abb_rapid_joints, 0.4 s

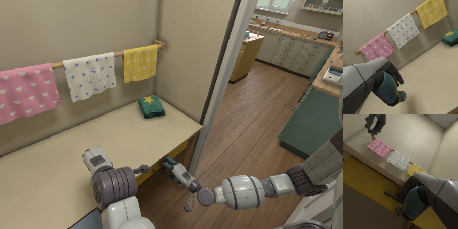R joints 3 18 -45 89 -102 -51 116, 541 -35 728, 84 -3 -54, 54 -2 84, 28, tips 22 34 153, 30 82 155, 6 83 155. L joints 9 31 -6 123 17 -61 19, 617 273 956, 34 -3 -94, -93 9 -34, 23, tips 21 -37 153, 29 -80 155, 6 -80 154. Torso joints 563. Base. Camera 225 414 1526, 46 -64 -61, -75 -65 12
T_ROB_R: MoveAbsJ [3.1,17.8,-45.1,89.4,-101.5,-50.6,116.2], vmax, fine, tool0;
T_ROB_R: g_MoveTo 28.3;
T_ROB_R: Set_thumb [21.7,33.7,153.4];
T_ROB_R: Set_index [29.7,82.4,154.8];
T_ROB_R: Set_middle [5.8,82.5,154.7];
T_ROB_L: MoveAbsJ [8.7,31.3,-6.4,123.0,17.0,-60.7,18.9], vmax, fine, tool0;
T_ROB_L: g_MoveTo 22.6;
T_ROB_L: Set_thumb [21.4,-36.6,152.9];
T_ROB_L: Set_index [29.4,-79.5,154.8];
T_ROB_L: Set_middle [5.6,-79.7,154.0];
Set_torso [562.8];
Set_base [0.0,0.0,0.0];

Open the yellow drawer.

T_ROB_R: MoveAbsJ [3.2,17.7,-45.1,89.3,-101.4,-50.5,116.2], vmax, fine, tool0;
T_ROB_R: g_MoveTo 19.5;
T_ROB_R: Set_thumb [21.7,39.3,153.4];
T_ROB_R: Set_index [29.7,77.4,154.8];
T_ROB_R: Set_middle [5.8,77.9,154.7];
T_ROB_L: g_MoveTo 22.5;
T_ROB_L: Set_thumb [21.4,-36.3,153.0];
Set_base [-0.1,0.0,0.0];
